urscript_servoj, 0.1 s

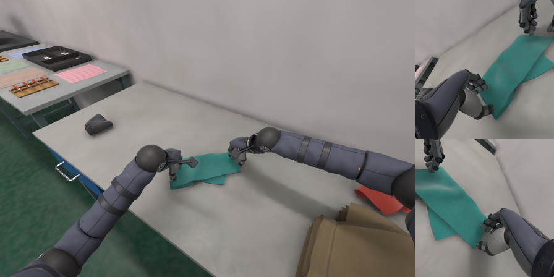R joints 72 39 -87 93 53 -49 36, 608 -113 846, 3 0 -100, 88 47 3, 26, tips 15 26 124, 21 67 125, 4 67 126, -12 68 122, -27 71 109. L joints 29 21 -35 110 15 -88 34, 548 116 849, 2 -1 -100, -99 10 -2, 40, tips 15 -19 124, 21 -74 125, 4 -74 125, -13 -75 121, -28 -77 109. Torso joints 669. Base. Head 0 42. Camera 134 0 1387, 74 0 -67, 0 -100 0
servoj([1.2486, 0.6794, -1.5167, 1.6297, 0.9222, -0.8621, 0.6340]) # right
rq_move(185) # right
set_thumb([0.015, 0.026, 0.124]) # right
set_index([0.021, 0.067, 0.125]) # right
set_middle([0.004, 0.067, 0.126]) # right
set_ring([-0.012, 0.068, 0.122]) # right
set_little([-0.027, 0.071, 0.109]) # right
servoj([0.5128, 0.3701, -0.6104, 1.9164, 0.2614, -1.5292, 0.5962]) # left
rq_move(149) # left
set_thumb([0.015, -0.019, 0.124]) # left
set_index([0.021, -0.074, 0.125]) # left
set_middle([0.004, -0.074, 0.125]) # left
set_ring([-0.013, -0.075, 0.121]) # left
set_little([-0.028, -0.077, 0.109]) # left
set_torso([0.669])
set_base([0.000, 0.000, 0.0000])
set_head([-0.0005, 0.7315])

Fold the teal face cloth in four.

servoj([1.2414, 0.6795, -1.5158, 1.6249, 0.9197, -0.8526, 0.6327]) # right
rq_move(183) # right
set_thumb([0.015, 0.026, 0.125]) # right
set_index([0.021, 0.068, 0.126]) # right
set_middle([0.004, 0.068, 0.126]) # right
set_little([-0.028, 0.071, 0.109]) # right
servoj([0.5073, 0.3722, -0.6108, 1.9128, 0.2599, -1.5193, 0.5951]) # left
rq_move(148) # left
set_index([0.021, -0.075, 0.125]) # left
set_middle([0.004, -0.075, 0.125]) # left
set_little([-0.027, -0.077, 0.109]) # left
set_base([0.000, 0.000, 0.0003])
